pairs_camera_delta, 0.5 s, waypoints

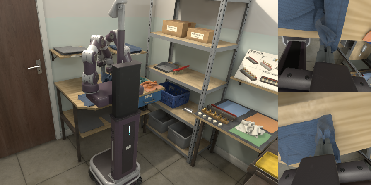R -366 -214 2047, 2 81 58, 78 -38 50, 4. L -240 -143 1914, 16 80 58, 77 -47 44, 4. Base. Camera 1744, 6 -90 -43

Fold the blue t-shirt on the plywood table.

R: position x=-65 y=+75 z=-18 rotation rx=-3.7 ry=+0.7 rz=-1.3 grip=-4 | L: position x=-65 y=+75 z=-17 rotation rx=-1.0 ry=-0.5 rz=+1.0 grip=+2 | base forward=+0 left=+0 turn_left=+0.0
